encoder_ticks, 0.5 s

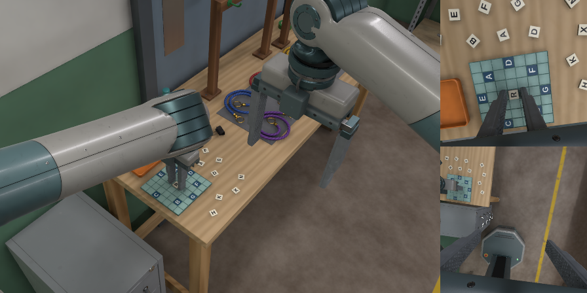R joints 109 22 -85 98 109 -100 78, 562 -57 487, 0 0 -100, 0 -100 0, 128. L joints 88 -19 134 75 78 47 128, 667 298 21, 0 0 -100, 0 -100 0, 28. Torso joints 829. Camera 121 -224 989, 56 39 -73, 62 -78 6
3288,2303,1085,3160,3291,913,2934,128,3049,1829,3569,2899,2935,2580,3507,28,829

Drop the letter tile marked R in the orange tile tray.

3288,2302,1085,3157,3290,912,2933,128,3047,1832,3570,2894,2933,2579,3509,28,829
